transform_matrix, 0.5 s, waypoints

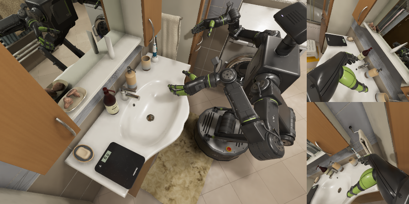R 456 -102 276, 26 88 -40, 94 -32 -10, 96, tips 15 -12 123, 21 106 124, 4 106 125, -13 107 122, -28 104 102. L 440 361 299, 85 -37 -37, -31 -92 23, 89, tips 15 5 125, 21 -99 126, 4 -99 126, -12 -100 122, -28 -99 105. Camera 306 884 884, 26 -50 -83, -90 -44 -2
right matrix: 0.220 0.941 0.257 0.456 0.346 -0.322 0.882 -0.102 0.912 -0.105 -0.396 0.276; gripper: 0.096; thumb: 0.015 -0.012 0.123; index: 0.021 0.106 0.124; middle: 0.004 0.106 0.125; ring: -0.013 0.107 0.122; little: -0.028 0.104 0.102
left matrix: 0.430 -0.305 0.850 0.440 0.083 -0.924 -0.374 0.361 0.899 0.231 -0.372 0.299; gripper: 0.089; thumb: 0.015 0.005 0.125; index: 0.021 -0.099 0.126; middle: 0.004 -0.099 0.126; ring: -0.012 -0.100 0.122; little: -0.028 -0.099 0.105

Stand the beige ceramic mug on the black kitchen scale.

right matrix: 0.219 0.941 0.257 0.457 0.345 -0.321 0.882 -0.102 0.913 -0.104 -0.395 0.275
left matrix: 0.424 -0.659 0.621 0.540 -0.114 -0.719 -0.686 0.249 0.898 0.220 -0.380 0.173; thumb: 0.014 0.005 0.124; index: 0.021 -0.100 0.125; ring: -0.013 -0.100 0.122; little: -0.028 -0.100 0.105
